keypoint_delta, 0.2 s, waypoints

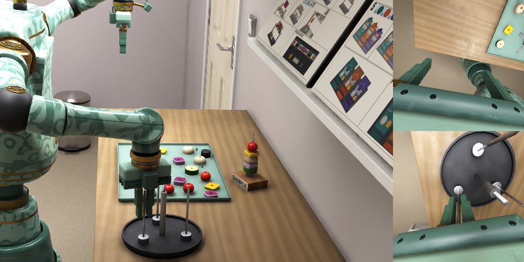R -85 677 1316, 0 100 0, 92 0 39, 13. L -227 469 2125, 0 100 0, 12 0 -99, 110. Base. Camera 771, 2 34 94, 100 -5 0

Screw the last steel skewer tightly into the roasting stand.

R500500500507500488491500512 L500500500 B500500500
